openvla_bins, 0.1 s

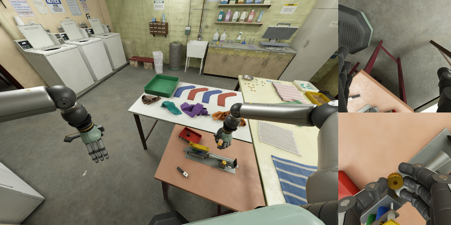R 347 215 777, 0 73 69, 49 60 -63, 19, tips 0 -18 144, 23 15 146, 0 19 147, -23 14 146. L -351 170 583, 0 72 69, -41 -63 66, 126, tips 0 76 145, 23 -74 147, 0 -74 147, -23 -74 147. Base. Camera 1656, 0 -73 -69

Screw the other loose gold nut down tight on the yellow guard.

120 124 121 128 102 103 9 128 128 128 128 128 128 128 128 128 128 128 128 128 128 128 128 128 128 255 128 128 128 128 128 128 128 128 128 128 128 128 128 128 128
